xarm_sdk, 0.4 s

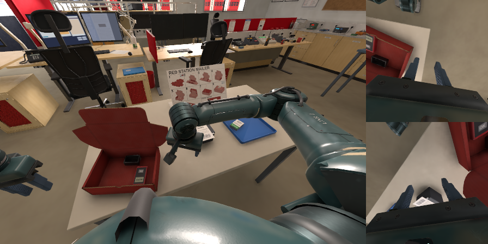R 363 -108 148, 18 -11 -98, 52 86 0, 72. L 345 346 172, 0 -1 -100, 0 100 -1, 40. Base. Head -16 43. Camera 109 -23 550, 70 -20 -68, -27 -96 0
right.set_servo_cartesian([363.4, -108.0, 148.5, -179.9, 12.1, 148.9])
right.set_gripper_position(554)
left.set_servo_cartesian([345.2, 346.3, 171.8, -179.6, 0.1, 179.9])
left.set_gripper_position(309)
base.move(0.0, 0.0, 0.0)
head.move(-15.9, 43.0)

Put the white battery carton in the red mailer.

right.set_servo_cartesian([375.9, -201.9, 150.4, -179.7, 12.0, 140.5])
left.set_servo_cartesian([345.2, 346.2, 171.3, -179.6, 0.0, 179.9])
head.move(-15.8, 43.0)
